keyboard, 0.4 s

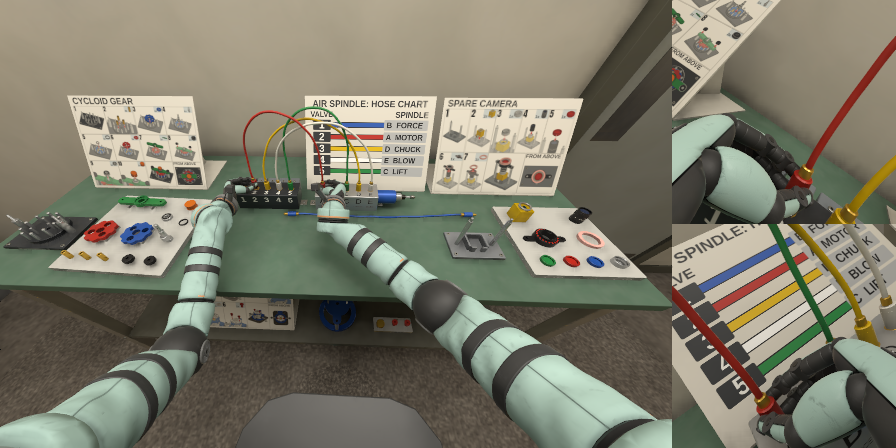R -40 438 566, -60 30 74, 79 5 61, 9, tips 13 28 104, 20 49 106, 2 50 105. L -267 436 576, 64 28 72, 74 3 -67, 9, tips 16 -28 104, 19 -50 105, 3 -49 104. Base. Camera 516, 0 74 68, 100 1 0

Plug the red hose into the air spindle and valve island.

R> f2 w1 x9 L> f1 x9 index 0 1 -1
